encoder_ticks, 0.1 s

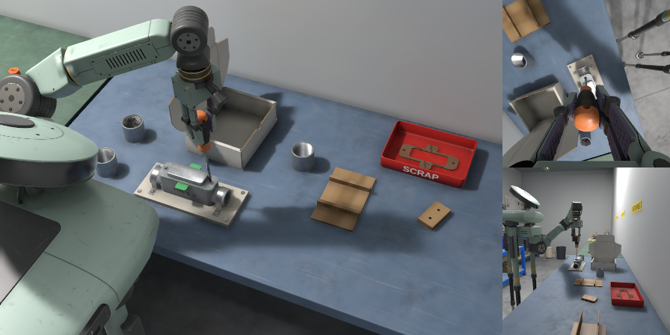R joints -60 120 56 109 48 107 48, 569 -47 240, 0 0 -100, -92 39 0, 31. Torso joints 590. Base. Camera -342 -640 1249, 61 32 -72, 43 -90 -5
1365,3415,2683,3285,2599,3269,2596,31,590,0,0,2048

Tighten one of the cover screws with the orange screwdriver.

1362,3423,2688,3282,2591,3264,2277,0,589,0,0,2048
